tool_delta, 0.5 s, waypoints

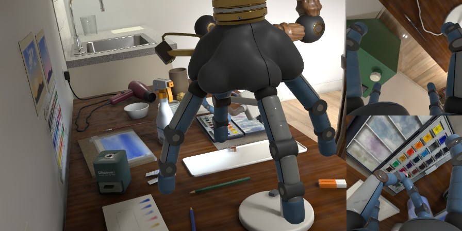R 90 460 1301, 0 100 -1, -96 0 -27, 0, tips 0 -10 177, 117 0 176, 0 7 177, -116 0 177. L 69 237 448, 0 100 0, -23 0 97, 195, tips 0 110 179, 110 0 179, 0 -110 179, -110 0 179. Base. Camera 526, -4 34 94, 99 12 0

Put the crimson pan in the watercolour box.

R472496523500499509500t500510494i500500500m500485491r500500500 L500500500500500500500 B500500500
